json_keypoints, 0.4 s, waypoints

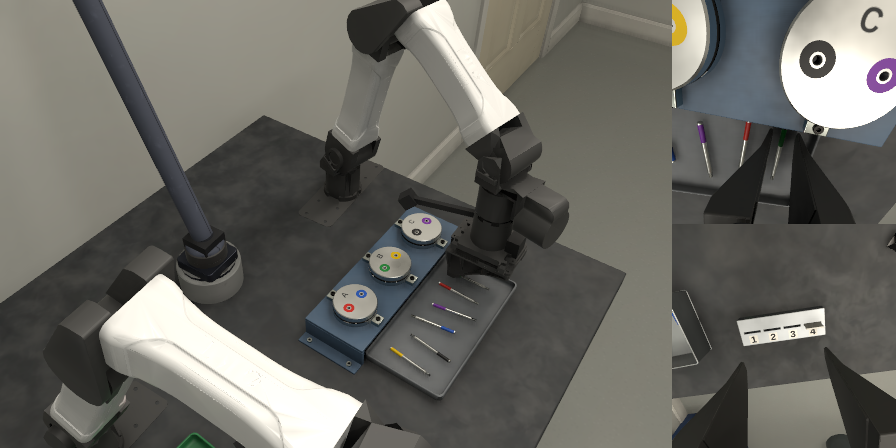R 399 -294 118, -4 2 -100, 0 100 2, 75. L 322 216 20, 1 0 -100, 5 100 0, 22. Camera 529 -473 780, -38 61 -69, 85 53 0
{"right": {"points": [404.4, -296.8, 237.5, 398.8, -341.3, 116.5, 399.2, -246.3, 118.8]}, "left": {"points": [321.3, 216.0, 140.3, 323.3, 237.3, 20.4, 321.4, 195.0, 20.3]}}

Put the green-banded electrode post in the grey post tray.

{"left": {"points": [323.9, 215.3, 190.4, 326.4, 263.0, 70.5, 321.9, 168.1, 70.3]}}
